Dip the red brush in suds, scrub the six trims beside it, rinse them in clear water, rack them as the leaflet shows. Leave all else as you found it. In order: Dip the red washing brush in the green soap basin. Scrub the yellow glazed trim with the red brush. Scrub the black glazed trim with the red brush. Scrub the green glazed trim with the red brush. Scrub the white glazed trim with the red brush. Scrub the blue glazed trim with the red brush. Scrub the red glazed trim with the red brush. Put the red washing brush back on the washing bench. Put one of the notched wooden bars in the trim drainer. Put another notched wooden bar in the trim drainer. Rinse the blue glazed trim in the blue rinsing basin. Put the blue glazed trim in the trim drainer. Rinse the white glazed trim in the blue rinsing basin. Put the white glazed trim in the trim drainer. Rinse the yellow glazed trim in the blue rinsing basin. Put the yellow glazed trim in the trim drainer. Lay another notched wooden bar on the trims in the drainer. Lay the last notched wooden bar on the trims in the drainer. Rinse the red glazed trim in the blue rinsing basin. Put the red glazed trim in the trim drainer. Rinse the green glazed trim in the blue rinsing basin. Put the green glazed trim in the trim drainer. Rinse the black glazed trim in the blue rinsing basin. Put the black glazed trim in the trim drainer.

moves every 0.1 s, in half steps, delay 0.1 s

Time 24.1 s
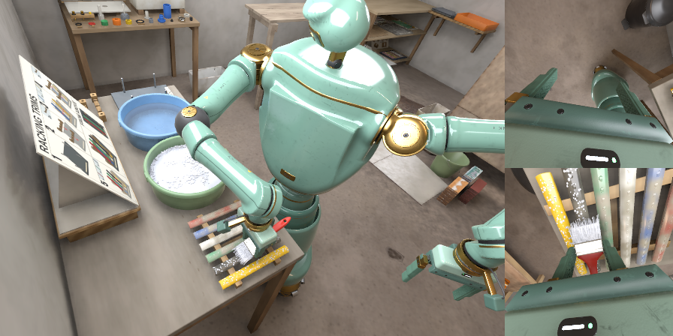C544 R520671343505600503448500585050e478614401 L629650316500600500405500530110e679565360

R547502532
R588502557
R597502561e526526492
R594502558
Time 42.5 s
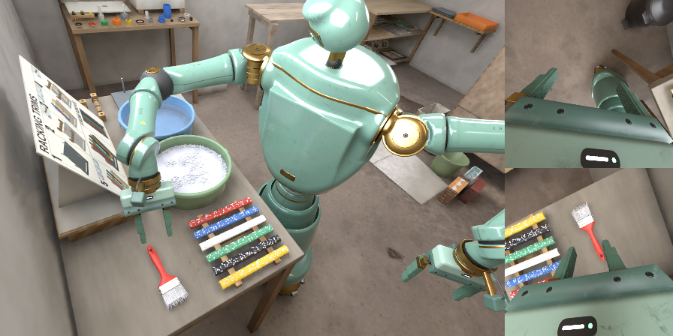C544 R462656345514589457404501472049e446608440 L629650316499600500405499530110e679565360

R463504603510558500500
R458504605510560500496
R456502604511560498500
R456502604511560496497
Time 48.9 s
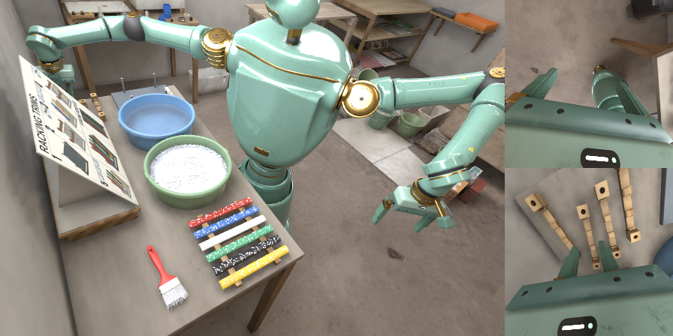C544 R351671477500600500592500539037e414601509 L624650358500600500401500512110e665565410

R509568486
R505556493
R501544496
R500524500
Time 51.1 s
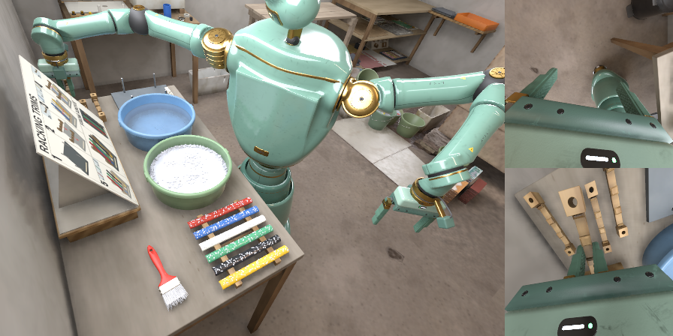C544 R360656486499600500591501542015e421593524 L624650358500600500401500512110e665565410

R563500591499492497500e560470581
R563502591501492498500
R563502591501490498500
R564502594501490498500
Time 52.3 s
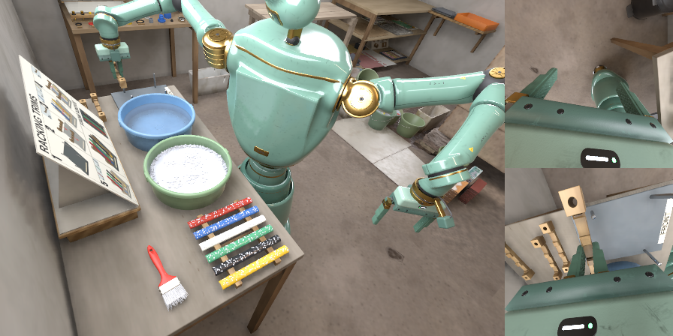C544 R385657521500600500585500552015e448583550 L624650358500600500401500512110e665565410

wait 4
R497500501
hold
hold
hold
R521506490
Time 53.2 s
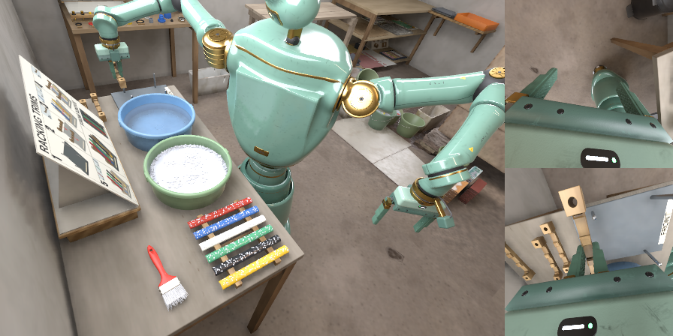C544 R385657522500600500585500552015e448583550 L624650358500600500401500512110e665565410

R537514481
R538520482
R531524486499500497500
R515526493
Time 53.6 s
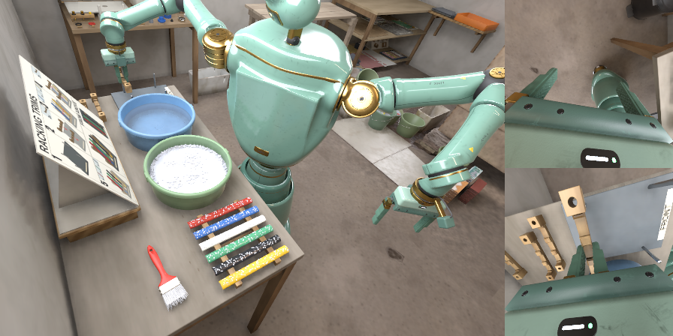C544 R392661518500600500585500552015e450583552 L624650358500600500401500512110e665565410

R505528498e497518501
R502540501
R498554499
R497560501
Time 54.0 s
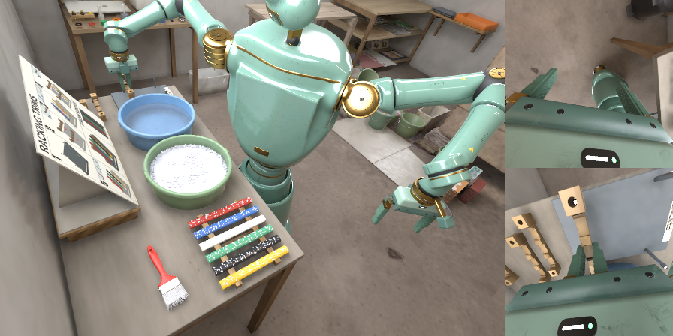C544 R393672518501600500585499552015e449587551 L624650358499600500401500512110e665565410

R498560499
R497550501
R498536499e491520497
R498518499
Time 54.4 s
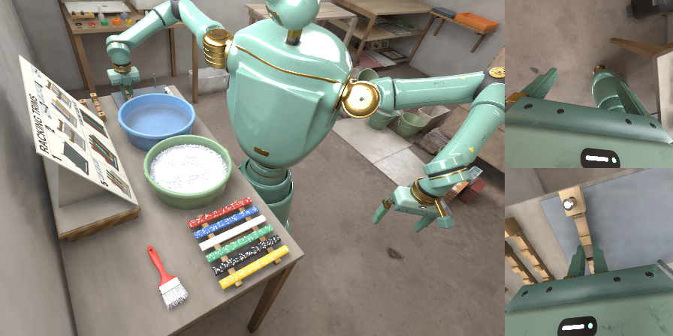C544 R393681518501600500585499552015e446591550 L624650358499600500401499512110e665565410

R498506499
hold
hold
R498500499500500500517
hold
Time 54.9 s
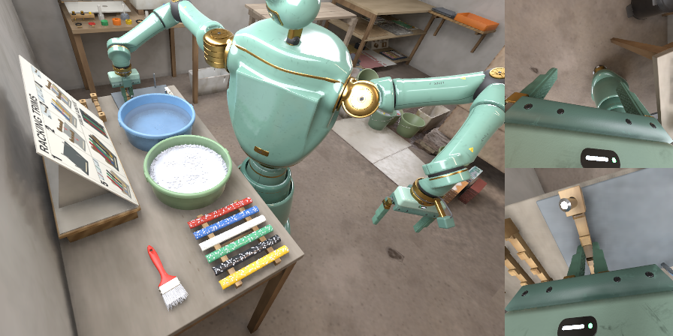C544 R393682518501600500585499552015e446592550 L624650358499600500401499512110e665565410

hold
hold
hold
hold
R499476502
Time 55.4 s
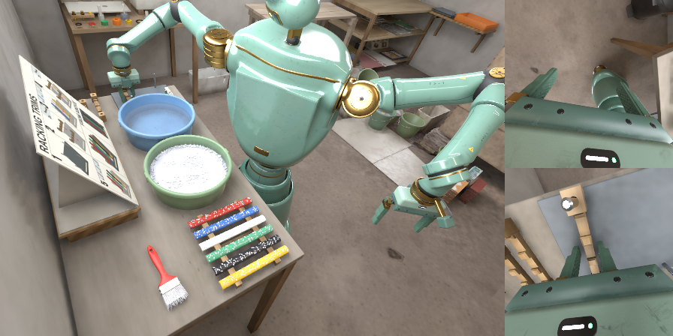C544 R392682517501600500585499552032e446592550 L624650358500600500401500512110e665565410

R499448502
R502426501
R498414499e519468507
R482416491e503474497
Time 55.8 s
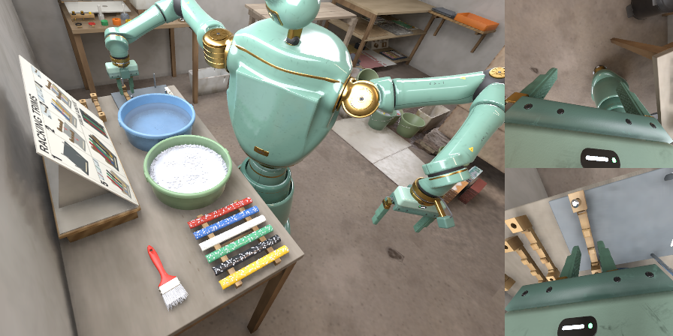C544 R392667518500600500585500552032e449586552 L624650358500600500401500512110e665565410

R461426484e480480484
R436456472
R415484465500500500503
R407500462
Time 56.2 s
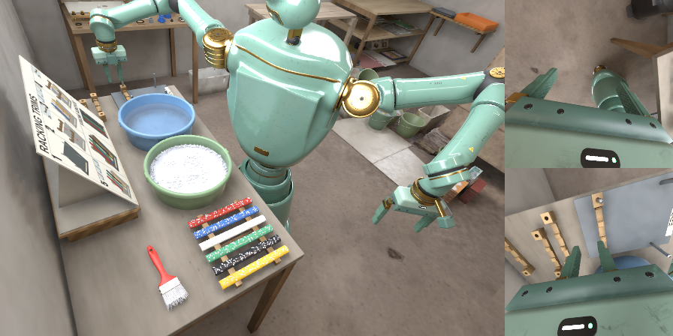C544 R379657513501600500585499552033e440584545 L624650358500600500401500512110e665565410

R411500463
R428500469499500502500
R446500478
R472500490
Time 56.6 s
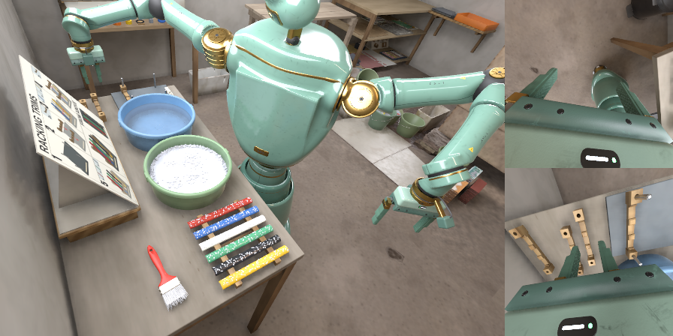C544 R364657506501600500585499552035e428588534 L624650358500600500401500512110e665565410

R491500497
hold
hold
hold
hold
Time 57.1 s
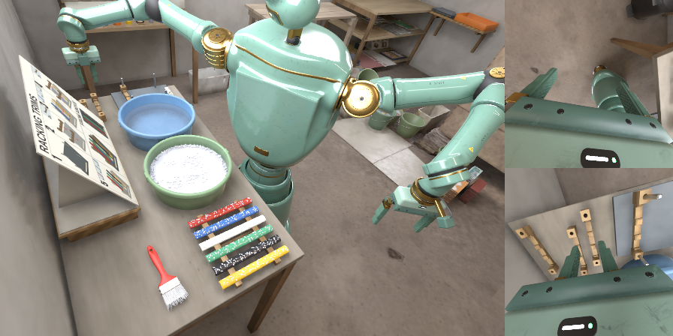C544 R363657506500600500585500553035e428588533 L624650358500600500401500512110e665565410

hold
R505522493
R510546484
R517568476e493522495
R520580473
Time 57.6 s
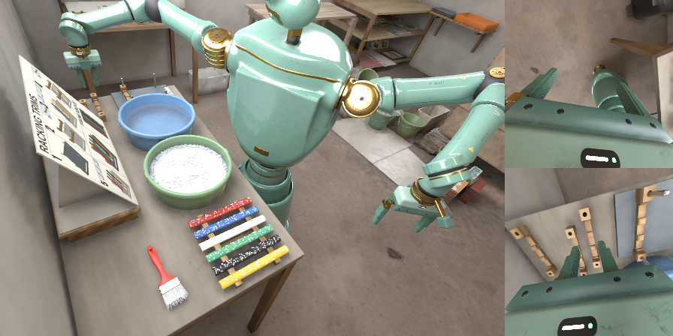C544 R365666503500600500585500552035e427591533 L624650358500600500401500512110e665565410

R516578478
R511570487
R505556493
R501544498
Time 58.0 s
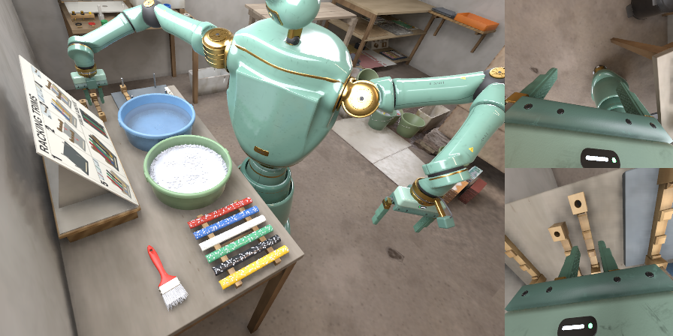C544 R367680500500600500585500553035e424594529 L624650358500600500401500512110e665565410

R500524500
hold
hold
R502498501500500500465
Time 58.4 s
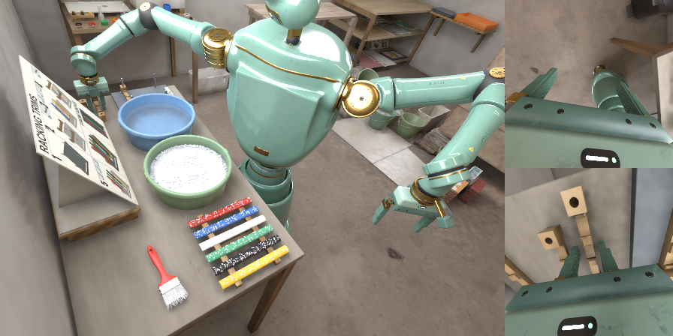C544 R367685499500600500585500553035e423595528 L624650358500600500401500512110e665565410

hold
hold
hold
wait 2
R500474500
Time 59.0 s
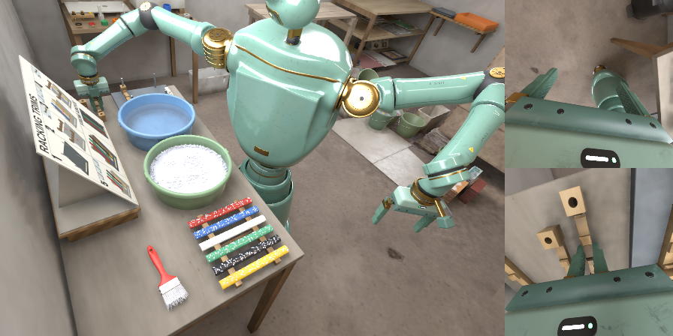C544 R367685499500600500585500553015e423595528 L624650358500600500401500512110e665565410

R500446500
R501422503
R501410504e519484524
R506406513500498500500
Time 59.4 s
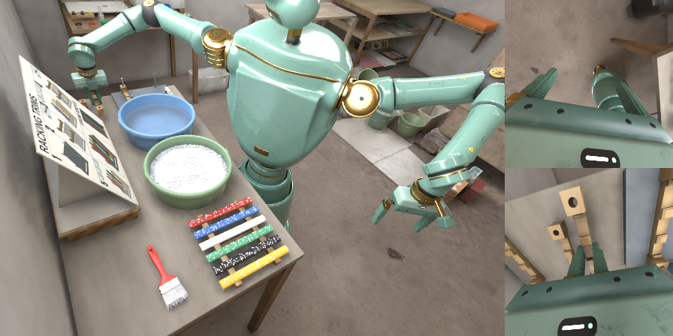C544 R367670500500600500585500553015e427591533 L624650358500600500401500512110e665565410

R511410528500496500500
R524438556501492498500
R534470581501490498500
R540492594500488500500e556484550
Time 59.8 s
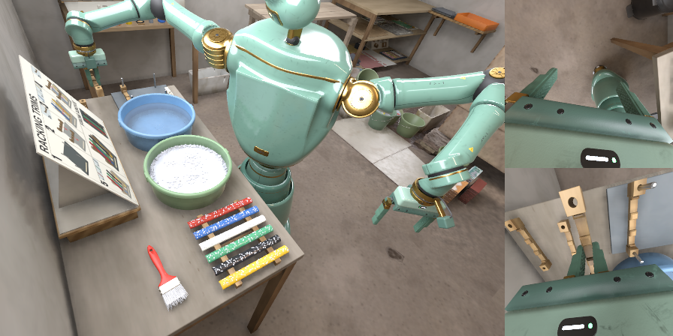C544 R372656510500600500582500557015e435585541 L624650358500600500401500512110e665565410

R541500598500488500500e557488547
R542502596500486500500e556488540
R539502591500486500500e553490534
R533500578500490500500e544494527
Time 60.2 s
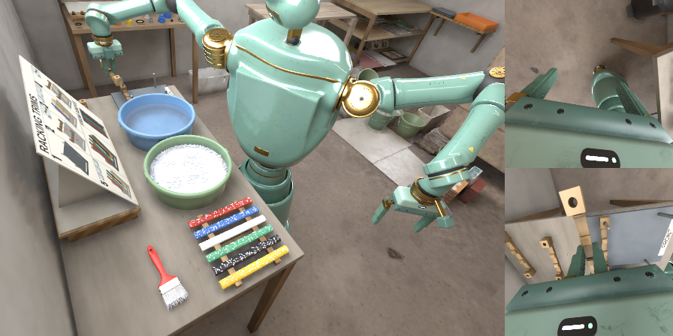C544 R380657528499600500577501564015e448583550 L624650358500600500401500512110e665565410

R524500558501494498500e530496517
R512500530501496498500
hold
R500500500
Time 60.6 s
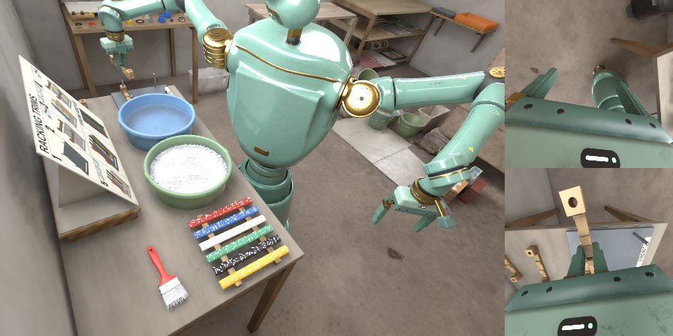C544 R384657538500600500574500567015e452583552 L624650358500600500401500512110e665565410

hold
hold
B502508495
B505521486
B509535477
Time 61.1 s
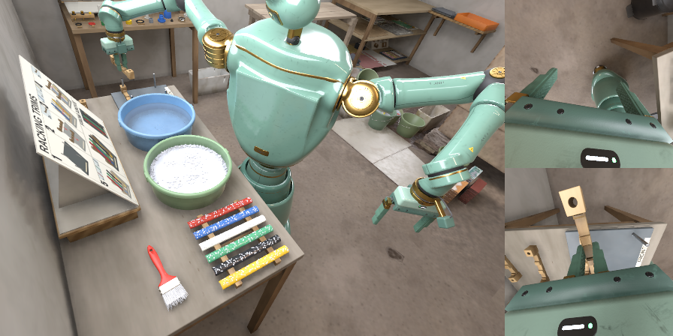C544 R386658539501600500575500567015e456583551 L624649357500600500401500513110e667565406

B512545470
B514552465
B515554464
B514551466
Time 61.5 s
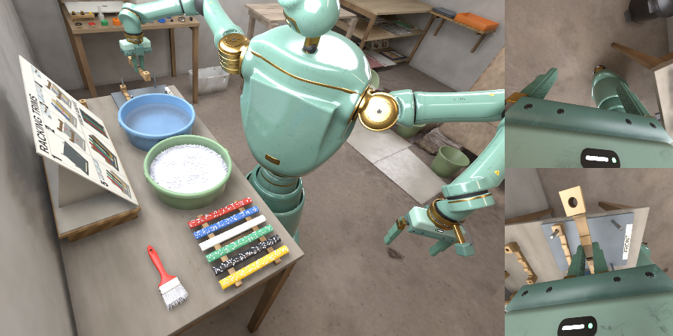C544 R408657540500600500580500559015e480583546 L628650336500600500403500522110e675565380

B512544471
B509533478
B504518488
hold
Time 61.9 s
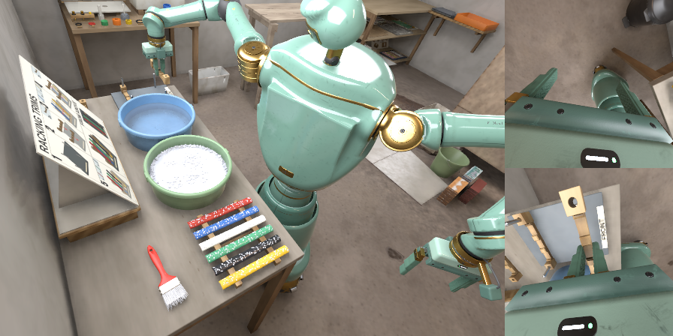C544 R426656538500600500585500553015e495583541 L630650318499600500405499530110e679565362

hold
hold
R502498498
hold
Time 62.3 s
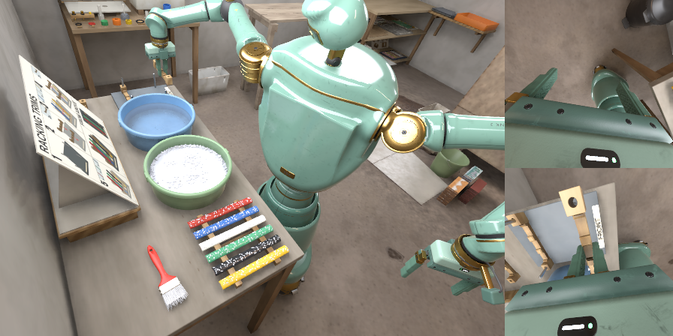C544 R426657539500600500585500553015e495583541 L629650319500600500405500530110e679565362

hold
hold
hold
hold
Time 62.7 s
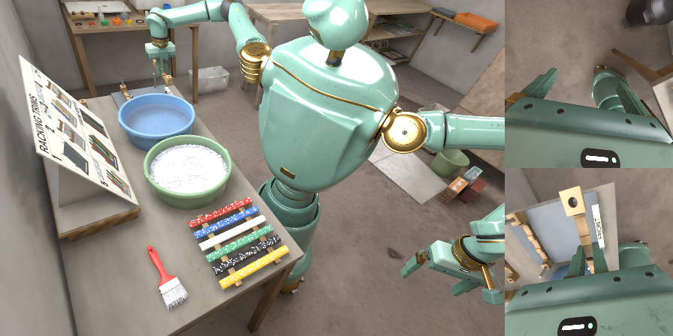C544 R426657539500600500585500553015e495583541 L629650319500600500405500530110e679565362

hold
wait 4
R488512490
R477526482
R482530485
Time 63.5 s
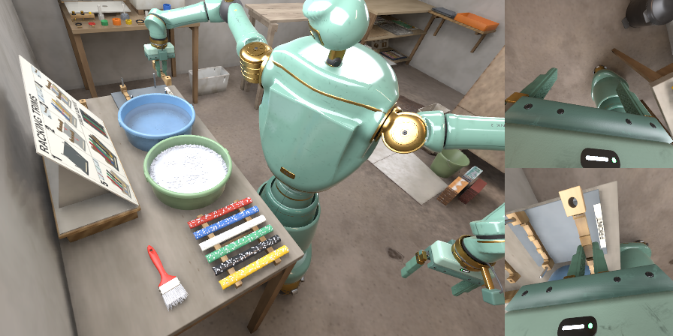C544 R424660537500600500585500553015e492584540 L630650319500600500405500530110e679565362

R493528495
R500538500
R500550500
R498562500e488530498
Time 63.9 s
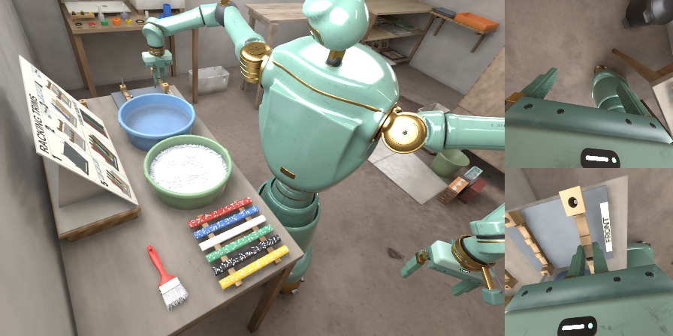C544 R423668536500600500585500553015e490588539 L630650319499600500405499530110e679565362

R500564500e488534498
R500556500e490530498
R500540500
R500522500
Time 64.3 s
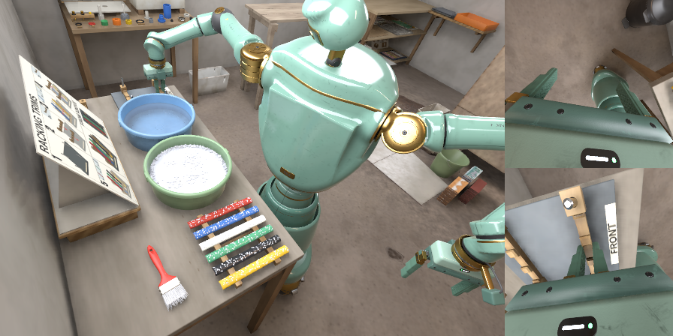C544 R423681536501600500585500553015e487594539 L629650319499600500405500530110e679565362

hold
hold
hold
R500498500502500500517
hold
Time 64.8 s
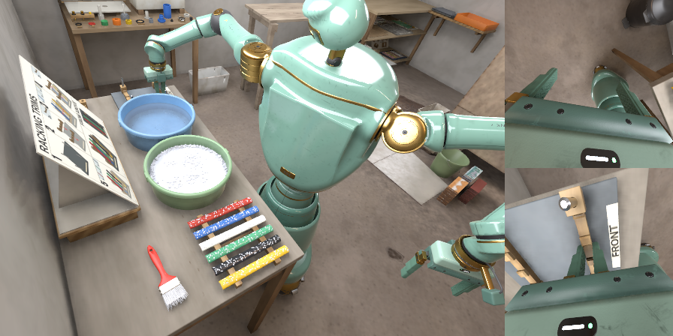C544 R423681536500600500585500553016e487594539 L629650319500600500405500530110e679565362

R500500500
hold
hold
hold
R502472500
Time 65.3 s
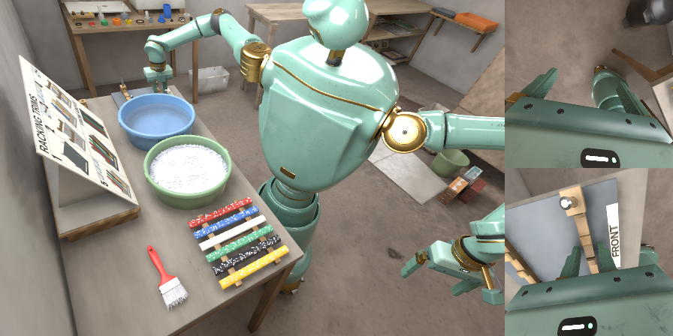C544 R423681536500600501585499553032e487594539 L629650319500600500405500530110e679565362

R502442500
R502418502
R503408494e520462503
R507418469498494500500
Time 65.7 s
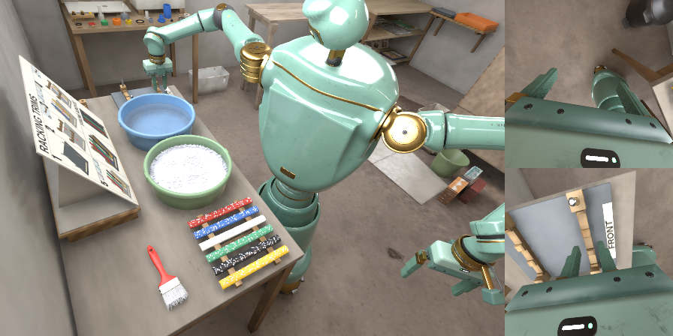C544 R423666536500600501585500553032e491587540 L630650319500600500405500530110e679565362

R514438440498486500500
R521464414500480498500
R525486401500476498500
R526498395498474500500e490500496
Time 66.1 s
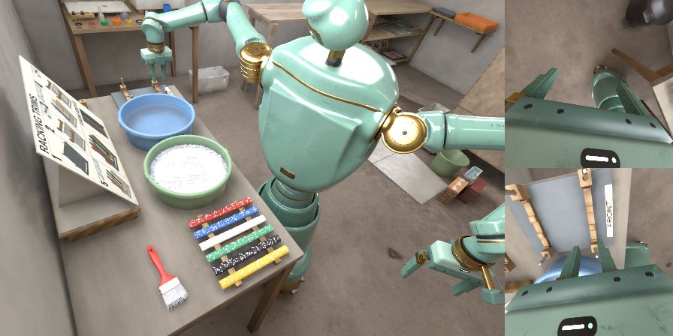C544 R426657522500600501578499562032e492581539 L630650319500600500405500530110e679565362

R526500393498474500500e485506495
R528500393498476498500e475506492
R530500396498476498500e469506489
R532502396498474500500e466508486
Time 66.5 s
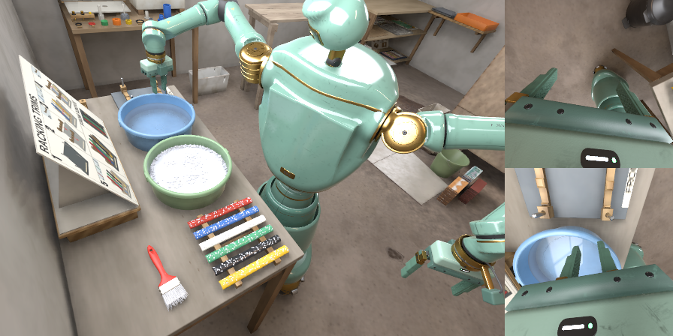C544 R432657497500600501564499577032e488582538 L629650319500600500405500530110e679565362

R534500396498474500500e459510481
R536500399500474500500e453512478
R537500401500474500500e448516473
R539500401498474500500
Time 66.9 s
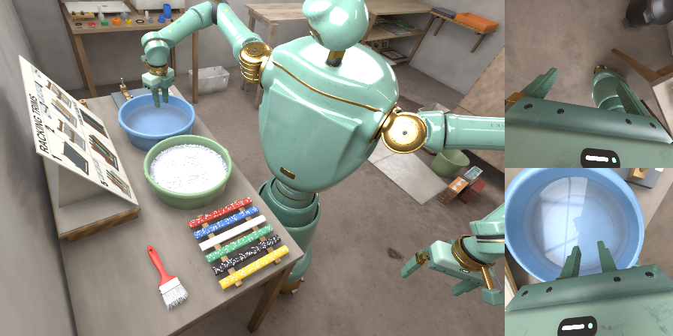C544 R440657475500600501548499588032e478585533 L629650319500600500405500530110e679565362

R541500402498474500500
R543500402498474498500
R545498402498476498500
R545498402500476500500
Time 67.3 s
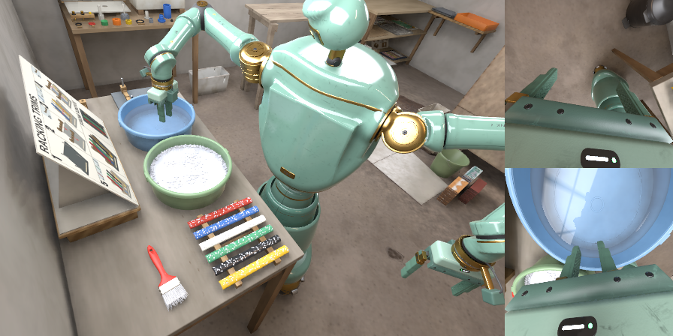C544 R447657456500600500532500595032e464590522 L629650319500600500405500530110e679565362

R545500404500474500500
R545500404498474500500
R545500404498474500500
R547500404500474500500
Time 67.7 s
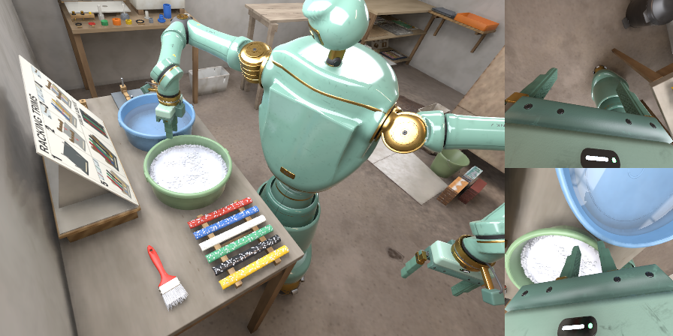C544 R457657435500600500514500599032e450600503 L629650319500600500405500530110e679565362

R549500405500474500500e457538385
R549498405498474500500
R551498405498474500500
R554498408500474500500
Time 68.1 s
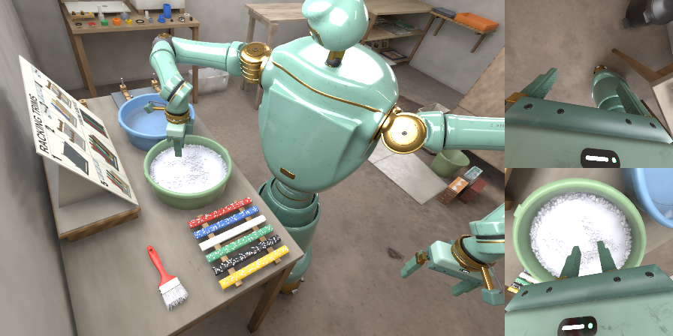C544 R468657411500600500492500600032e442607478 L629650319500600500405500530110e679565362

R554498408500474500500
R556500408498472500500
R558500408498474500500
R558500412498474500500
